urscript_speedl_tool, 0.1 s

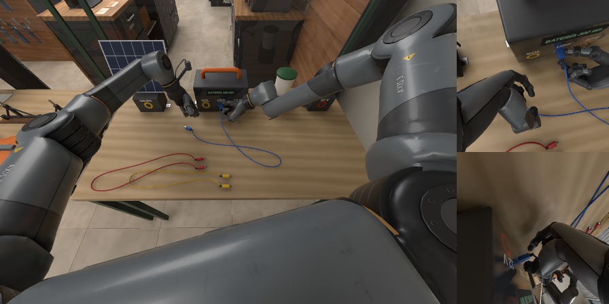R -24 496 542, -77 23 60, -22 78 -58, 12, tips 17 27 123, 25 66 125, 6 44 75, -13 41 66. L -138 471 461, 45 62 -64, 9 -74 -67, 11, tips 17 -27 108, 26 -66 109, 6 -44 75, -13 -40 67. Base. Head -14 58. Camera 547, 0 85 53, 100 0 0

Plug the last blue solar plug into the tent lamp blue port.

speedl(in_tool([-0.007, 0.009, -0.008, 0.00, 0.00, 0.00]), a=5) # right
rq_move(224) # right
set_thumb([0.000, 0.000, 0.000]) # right
set_index([0.000, 0.000, 0.000]) # right
set_middle([0.000, 0.000, 0.000]) # right
set_ring([0.000, 0.000, 0.000]) # right
speedl(in_tool([0.000, 0.000, 0.000, 0.00, 0.00, 0.00]), a=5) # left
rq_move(227) # left
set_thumb([0.000, 0.000, 0.000]) # left
set_index([0.000, 0.000, 0.000]) # left
set_middle([0.000, 0.000, 0.000]) # left
set_ring([0.000, 0.000, 0.000]) # left
set_base([0.000, 0.000, 0.00])
set_head([0.00, 0.00])
